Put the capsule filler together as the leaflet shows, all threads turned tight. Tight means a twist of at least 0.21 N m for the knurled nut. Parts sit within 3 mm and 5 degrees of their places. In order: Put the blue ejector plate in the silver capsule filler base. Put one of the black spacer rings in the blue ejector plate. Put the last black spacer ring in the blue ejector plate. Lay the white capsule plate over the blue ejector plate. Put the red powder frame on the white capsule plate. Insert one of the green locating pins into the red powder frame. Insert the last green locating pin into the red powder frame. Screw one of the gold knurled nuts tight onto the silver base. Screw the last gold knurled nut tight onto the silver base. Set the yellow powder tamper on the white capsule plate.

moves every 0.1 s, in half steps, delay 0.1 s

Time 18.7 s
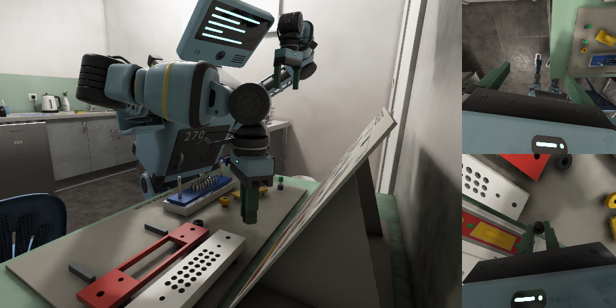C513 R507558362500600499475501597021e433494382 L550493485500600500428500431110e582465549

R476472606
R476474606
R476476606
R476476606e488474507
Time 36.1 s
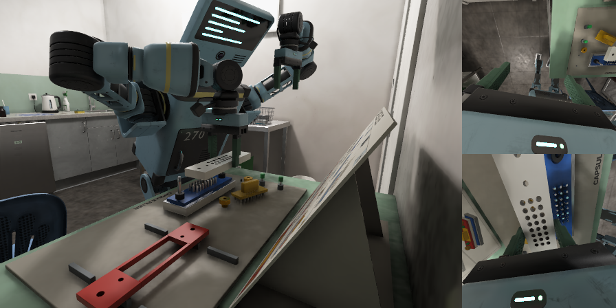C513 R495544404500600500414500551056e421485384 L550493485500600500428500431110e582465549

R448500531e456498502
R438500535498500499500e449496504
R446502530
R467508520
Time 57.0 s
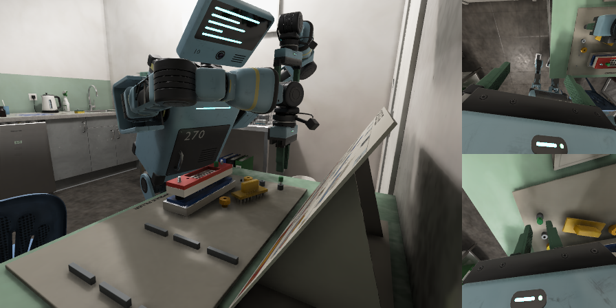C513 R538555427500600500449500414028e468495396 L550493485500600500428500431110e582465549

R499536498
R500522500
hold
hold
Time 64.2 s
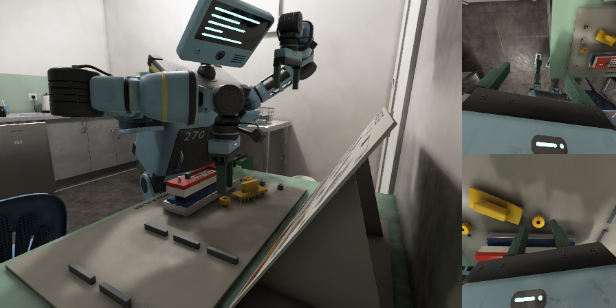C513 R496558395500600500473500404046e421500380 L550493485500600500428500431110e582465549

R500516500
R499532502
R498536501e504510499
R499530502e502506499 Le498496501
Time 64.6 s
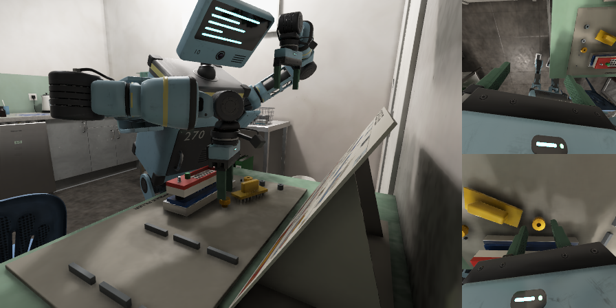C513 R496562396500600500473500404046e421502380 L550493485500600500428500431110e582465549

R499516502
hold
hold
hold
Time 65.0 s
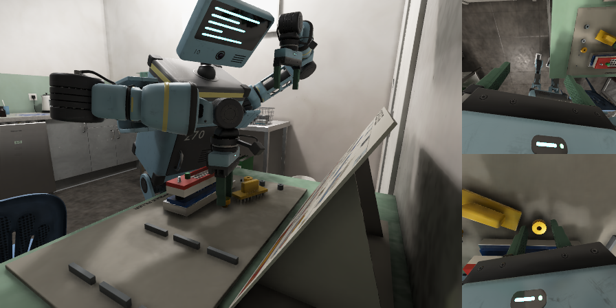C513 R496566396500600500473500404046e421503380 L550493485500600500428500431110e582465550

R500500500500500500460
R500500500500500500460
R500500500500500500460
R500500500500500500467
hold
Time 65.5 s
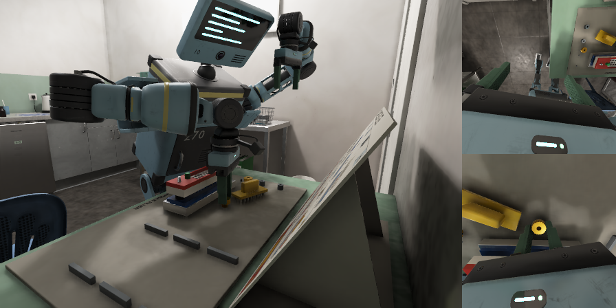C513 R496566396500600500473500404027e421503380 L550493485500600500428500431110e582465550

hold
R498496499
R487468496
R471436492
R453414489
R437410486
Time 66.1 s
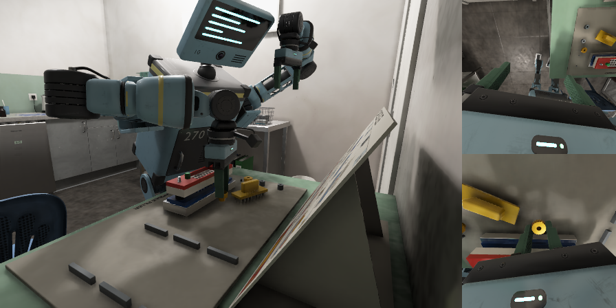C513 R493559395500600500473500404027e417501380 L550493485500600500428500431110e582465550

R424416483e427476515
R417430479e418484518
R422448480e428492519
R438462485
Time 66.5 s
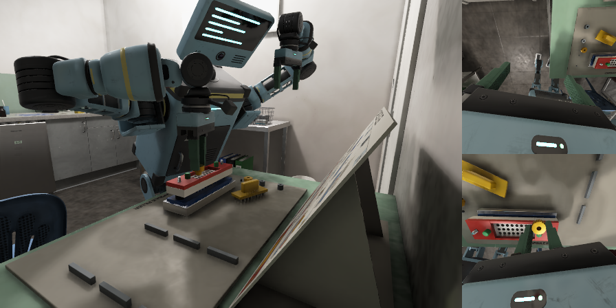C513 R478541391500600500473500404027e401496383 L550493485500600500428500431110e582465550

R465482492
hold
R501500498499498502500
hold
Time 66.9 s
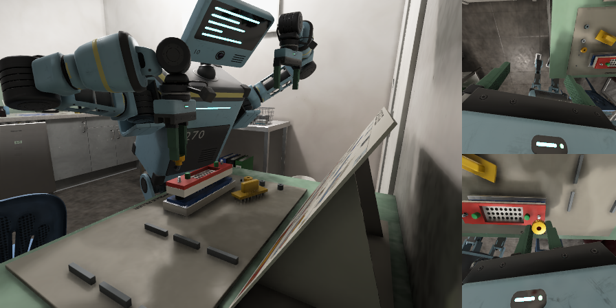C513 R469536389500600500473500404027e394496386 L550493485500600500428500431110e582465550

R500500500500500500500
R500502500
R500522500
R502542499
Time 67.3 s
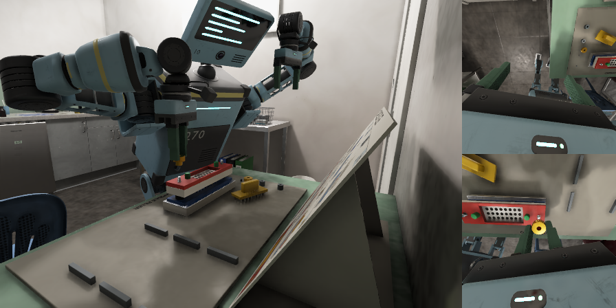C513 R469537389499600500473499404027e394496386 L550493485500600500428500431110e582465550

R500538500
R498522499
R498510501
R500506500
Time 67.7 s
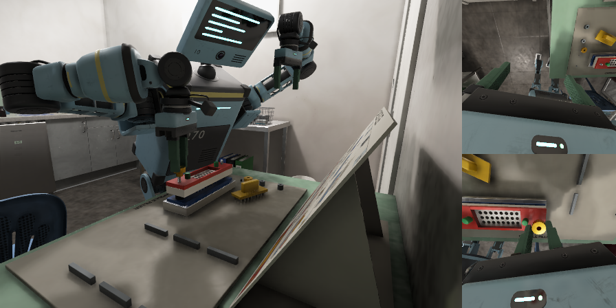C513 R469544389499600500473500404027e393499386 L550493485500600500428500431110e582465550

R502506499
R505504497
R505504497
R502504499
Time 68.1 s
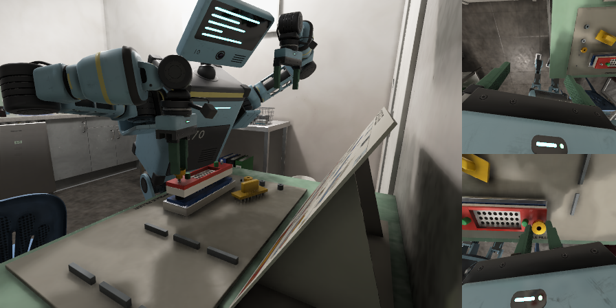C513 R469545389499600500474500404027e393499385 L550493485500600500428500431110e582465550

R498508499
R498510499
hold
hold
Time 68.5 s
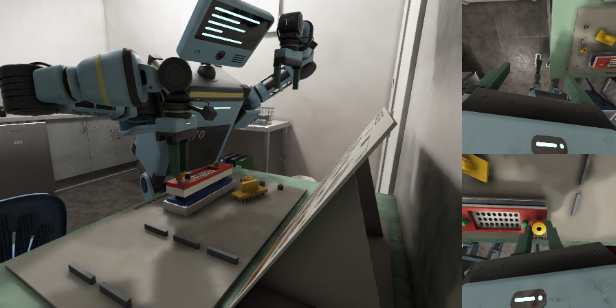C513 R469546389499600500474500404027e393499385 L550493485500600500428500431110e582464550

hold
R501506496500548500500
R501506496500598500500e498496501
R501506496500618500500
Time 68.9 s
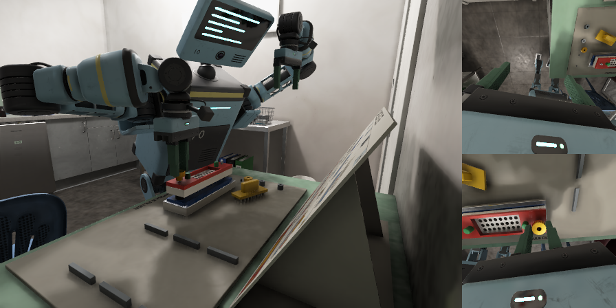C513 R469546389499600500462500408027e393499385 L550493485500600500428500431110e582465550

R501506496500618500500
R499506496500620500500e499494502
R499506496498620499500
R499506496498620499500
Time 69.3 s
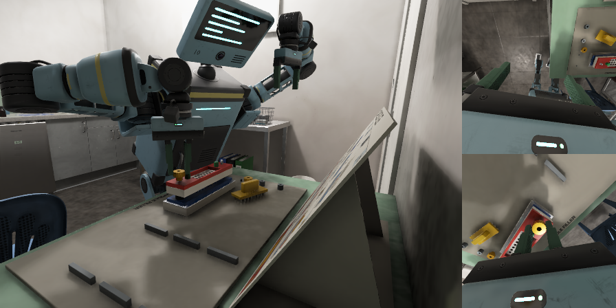C513 R469546389499600500402499480027e393498386 L550493485500600500428500431110e582465550

R499506498500620500500
R499506498500620500500e496500501
R499506498500620500500
R498506499500620500500e499496502
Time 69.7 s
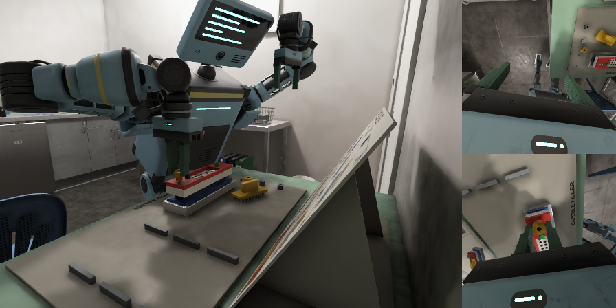C513 R469546389499600500422499562027e392498386 L550493485500600500428500431110e582465550

R498506499500620500500
R498506499500620500500
R498506499500620500500e499494502
R500506500500620500500
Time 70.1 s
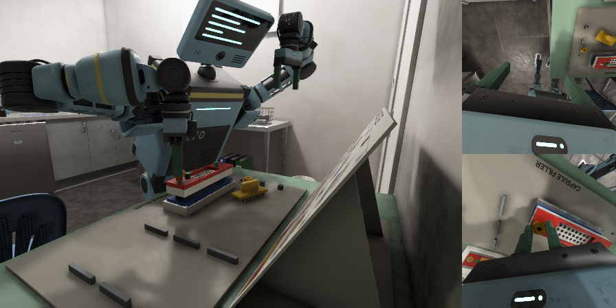C513 R469546389500600500497500600027e392498386 L550493485500600500428500431110e582465550

R500506500500620500500
R500506500500620500500
R502506501502618501500e502494501
R502506501502618501500
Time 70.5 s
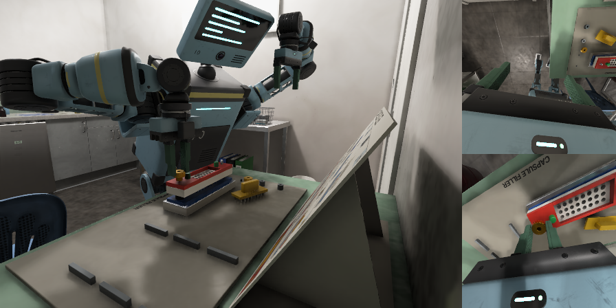C513 R469546389500600500575500566027e392497386 L550493485500600500428500431110e582465550

R502506501500620500500
R502506501500620500500e506496500
R502506501502620501500
R504506499502620501500
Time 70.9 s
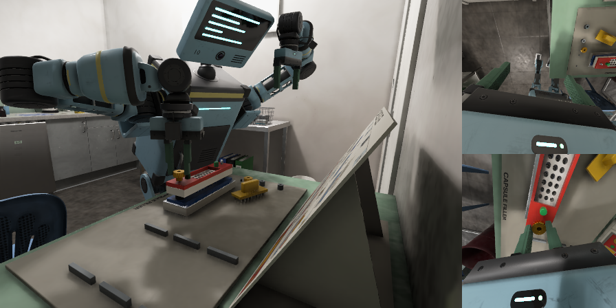C513 R469546389500600499599500486027e392496386 L550493485500600500428500431110e582465550

R504504499500620500500e504496499
R504504499500620500500
R502504499501612498500e499494502
R502504499501570498500
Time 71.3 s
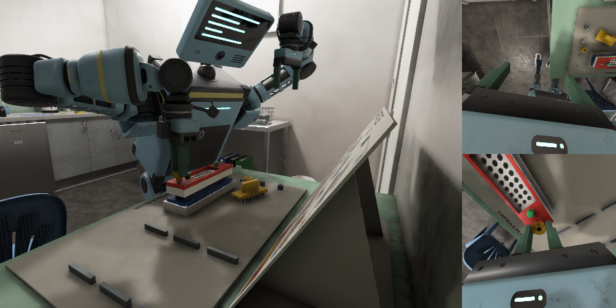C513 R469546389499600500553500415027e393495386 L550493485500600500428500431110e582465550

R502504499501528498500
hold
hold
R502504499500452500510
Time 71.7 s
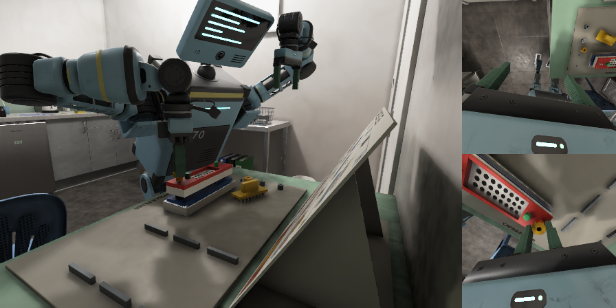C513 R469546389499600500534500406027e392494386 L550493485500600500428500431110e582465550

R502504501500404500509
R500502500500384500500e500502500
R498500499500382500500
R498500499500380500500
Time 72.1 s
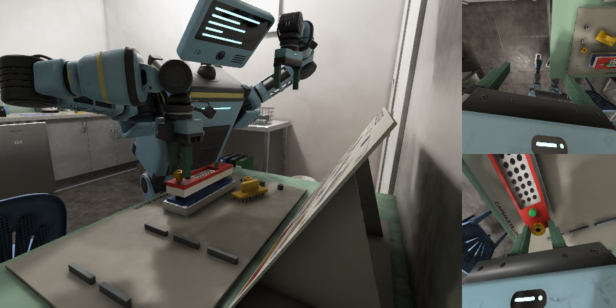C513 R470547389499600500584501447036e393495386 L550493485500600500428500431110e582465550

R498500499500380500500e496500501
R499500498500382500500
R500498500500382500500
R500500500500382500500
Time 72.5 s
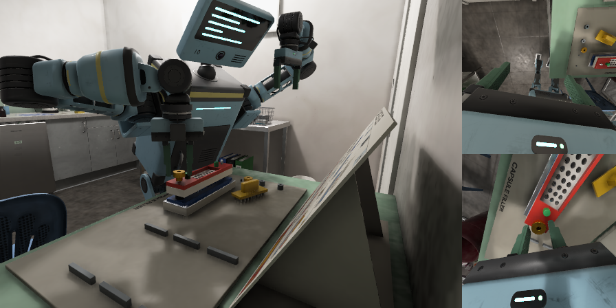C513 R469547389499600500595501531036e392495386 L550493485500600500428500431110e582465550

R500500500500382500500e498504499
R500500500500382500500
R500500500500382500500
R500500500500380500500e500500500
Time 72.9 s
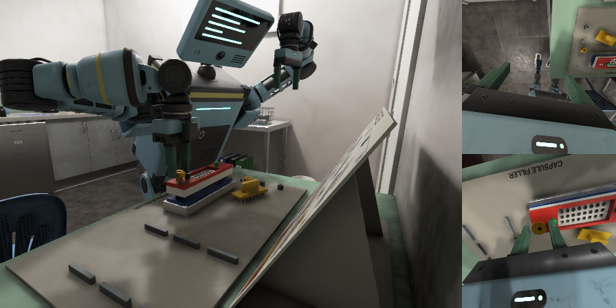C513 R469547389499600500537500593036e393497386 L550493485500600500428500431110e582465550

R500500500500382500500
R500500500500382500500
R500502500500382500500e498506499
R500500500500382500500
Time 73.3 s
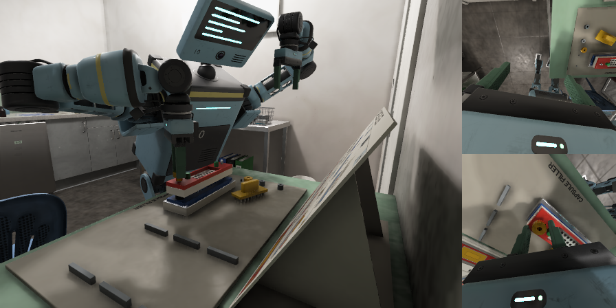C513 R469547389499600500452500588036e393498386 L550493485500600500428500431110e582464550

R500498500500382500500
R500500500500380500500e500502500
R500500500500382500500
R500500500500382500500
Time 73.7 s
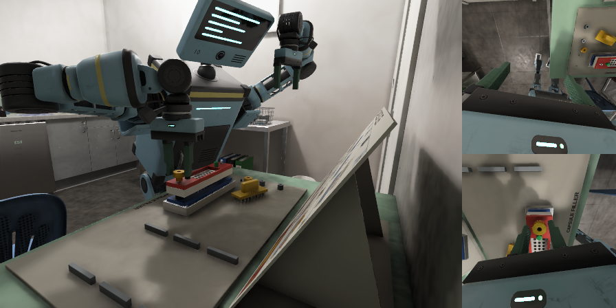C513 R469547389500600500402500520036e392499386 L550493485500600500428500431110e582465550

R500500500500382500500e500502500
R500500500499382502500
R500500500499382502500
R500500500500382500500e502500501
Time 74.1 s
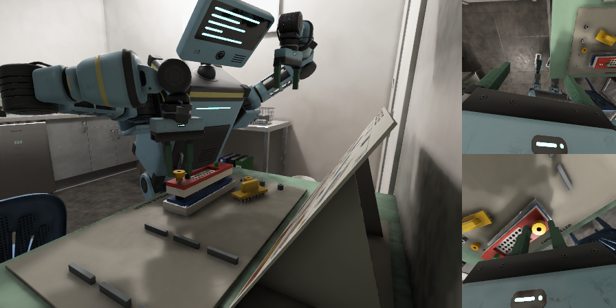C513 R469546389499600500422499438036e393499386 L550493485500600500428500431110e582464550

R500500500500390500500
R500500500500430500500
R500500500500474500500
hold
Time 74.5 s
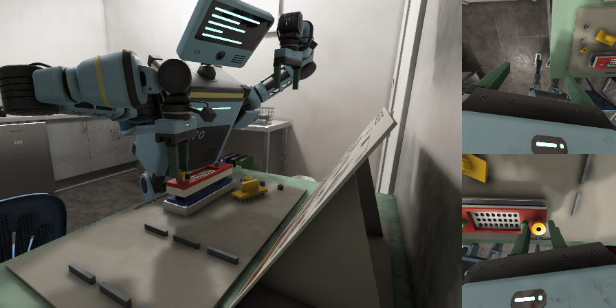C513 R469547389500600500474500403036e393500386 L550493485500600500428500431110e582465550

R500500500500500500500
hold
R500500500500508500464
R500500500500548500500
R500500500500592500500e498494501
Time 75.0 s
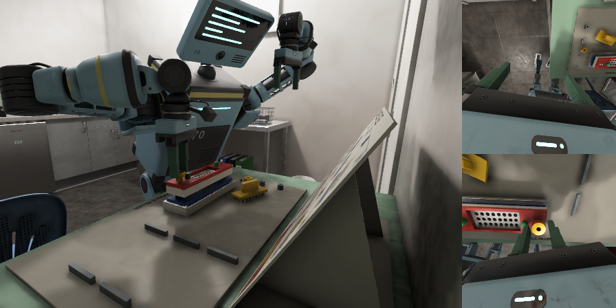C513 R469546389500600500473500404028e393500386 L550493485500600500428500431110e582465550

R498500499500614500500
R498500499500620500500
R500500500500618500500e500498500
R500500500500620500500
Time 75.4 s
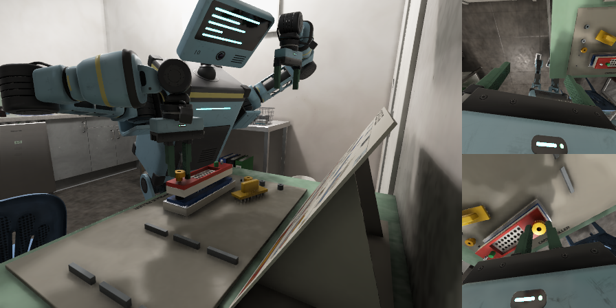C513 R469546389500600500414500449027e392499386 L550493485500600500428500431110e582465550

R500500500500620500500e498492501
R500500500500618500500
R500500500500618500500
R500500500500618500500
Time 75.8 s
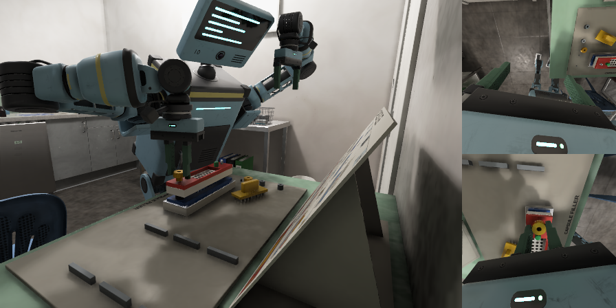C513 R469547389499600500406499533027e393498386 L550493485500600500428500431110e582465550

R500500500500620500500e499490502
R500500500500618500500
R500500500500618500500
R500500500500620500500
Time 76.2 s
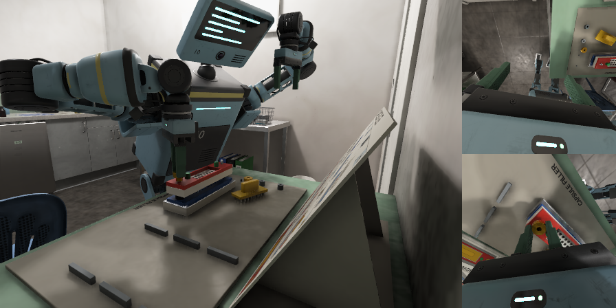C513 R469547389499600500465500594027e392497386 L550493485500600500428500431110e582465550

R502500501500618500500e498492501
R502500501500618500500
R500500500498618499500
R500500500498618499500
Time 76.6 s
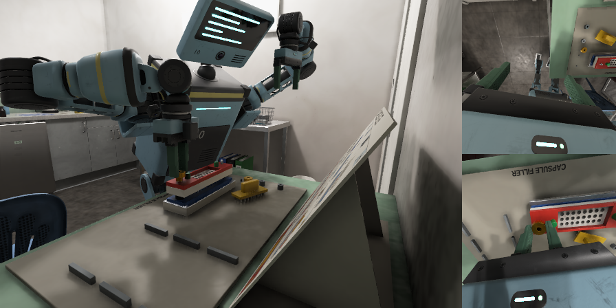C513 R469547389499600500549500587027e392496386 L550493485500600500428500431110e582465550

R501500498500618500500e498494501
R501500498500618500500
R501500498500618500500
R500500500500618500500
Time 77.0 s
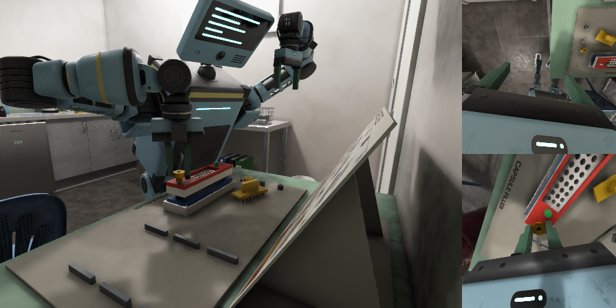C513 R469547389499600500598501517027e392496386 L550493485500600500428500431110e582465550

R500500500500620500500e499492502
R500500500500618500500
R500500500500618500500
R500500500500610500500
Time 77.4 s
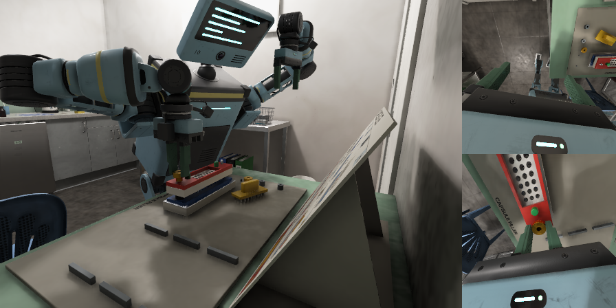C513 R469547389499600500583500444027e392495386 L550493485500600500428500431110e582465550

R500500500500572500500
hold
Re499492502
hold
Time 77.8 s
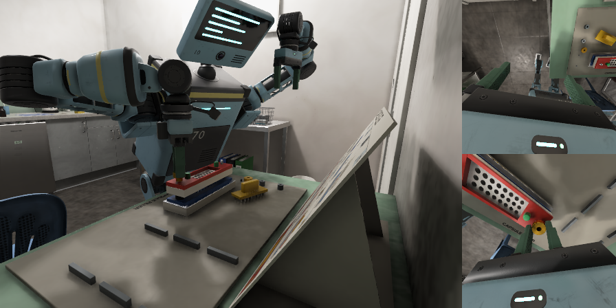C513 R469547389499600500533500406027e392495386 L550493485500600500428500431110e582465550

hold
R500500500500452500510
R500500500500404500509
R500500500500384500500
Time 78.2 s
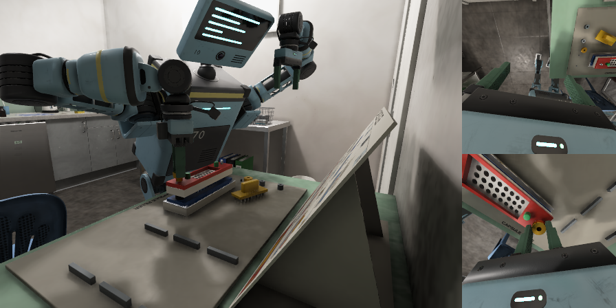C513 R469547389499600500545500411027e392495387 L550493485500600500428500431110e582465550

R500500500500382500500e500500500
R500500500500380500500
R500500500500382500500
R500502500500382500500e498504499
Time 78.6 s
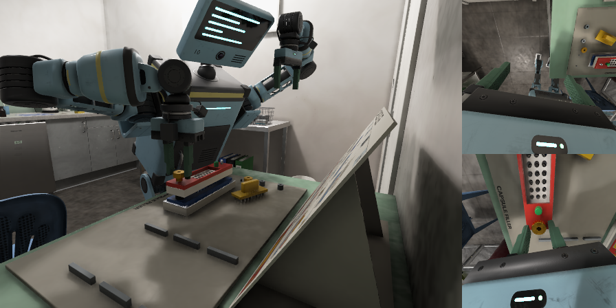C513 R469547389499600500597501477036e392495386 L550493485500600500428500431110e582465550

R501500498498382499500
R500498500498382499500
R500498500500384500500e500500500
R500500500500382500500
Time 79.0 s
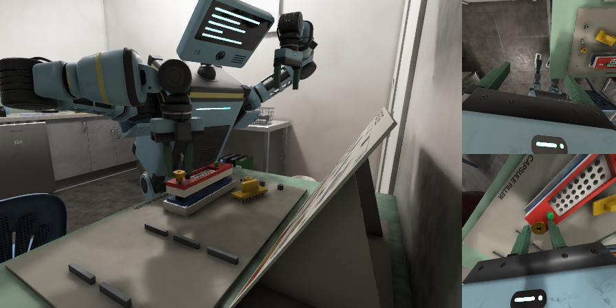C513 R469547389500600499580501559036e392497386 L550493485500600500428500431110e582465550

R500500500500382500500
R498502499500382500500
R500500500500382500500e502498501
R500500500500382500500
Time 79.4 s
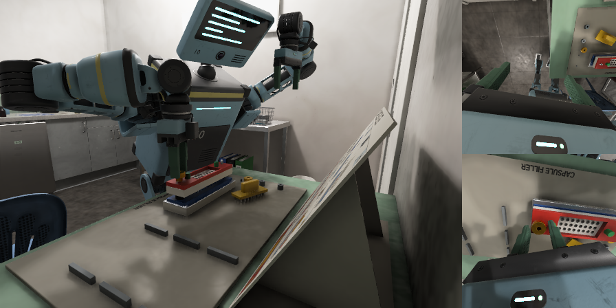C513 R469547389500600500506500600036e392498386 L550493485500600500428500431110e582465550

R500498500500382500500
R500500500499382502500
R500500500500384500500e500500500
R500500500500382500500
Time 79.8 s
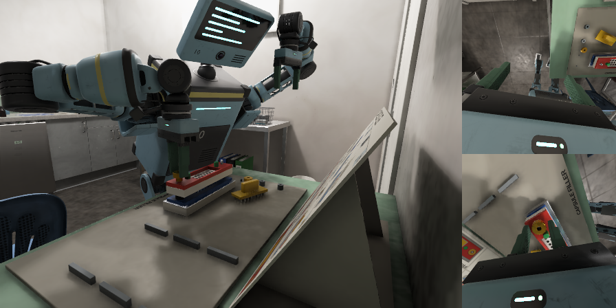C513 R469546389499600500428500569036e392498386 L550493485500600500428500431110e582465550

R500498500500382500500
R500500500500382500500
R500500500500382500500e500502500
R500500500500382500500
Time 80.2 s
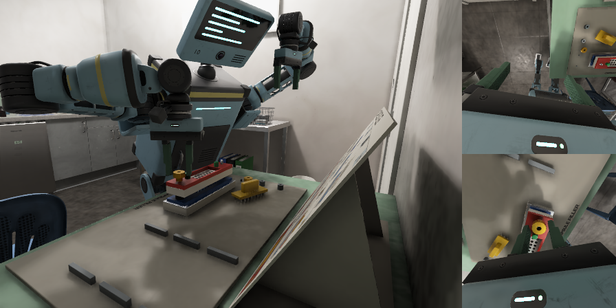C513 R469546389500600500401500489036e392499386 L550493485500600500428500431110e582465550

R500500500500382500500
R500500500499382502500e498500499
R500500500500392500500
R500500500500430500500
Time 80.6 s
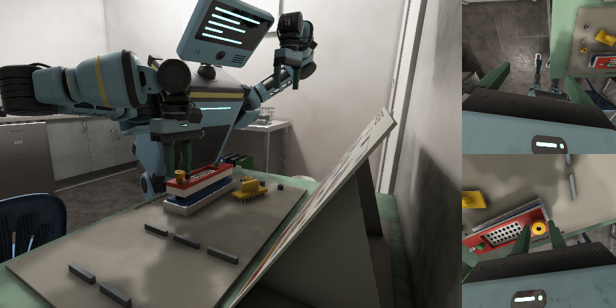C513 R469547389499600500444500417036e393499386 L550493485500600500428500431110e582465550

hold
R500500500500496500500
hold
hold
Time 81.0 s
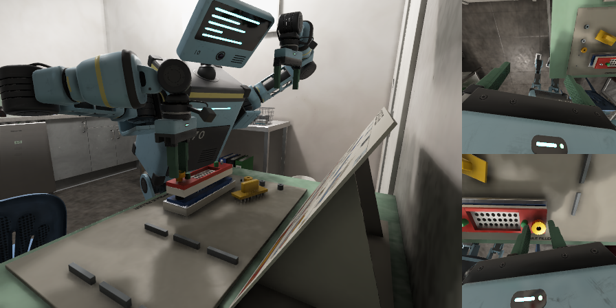C513 R469547389499600500472500404036e393500386 L550493485500600500428500431110e582465550

R500500500500548500464
R500500500500596500500e498494501
R500500500500618500500
R500500500500618500500
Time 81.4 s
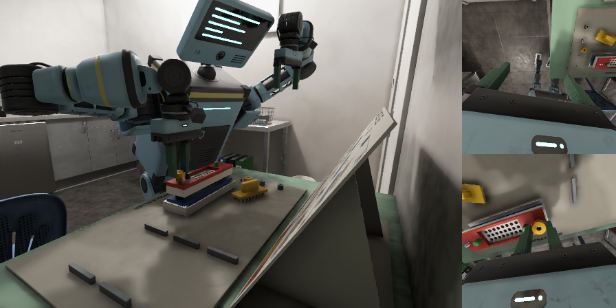C513 R469547389500600500433500425027e392499386 L550493485500600500428500431110e582465550

R500500500500618500500e502496501
R500500500500618500500
R500500500500618500500
R500500500500618500500e498494501
